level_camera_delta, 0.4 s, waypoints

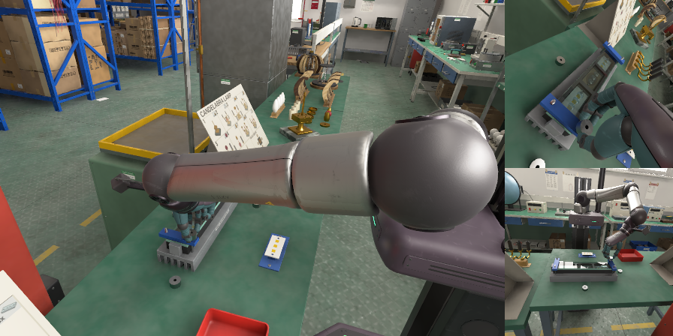R -119 458 512, 1 100 -2, 14 1 99, 17, tips 14 31 124, 24 62 125, 6 63 125, -10 43 55, -22 42 50. Base. Camera 1376, 2 49 87, 100 -4 0

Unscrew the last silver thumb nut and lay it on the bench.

R501497500501406502485t499517495i499494498m500492497r500499500l500500500 B500500500
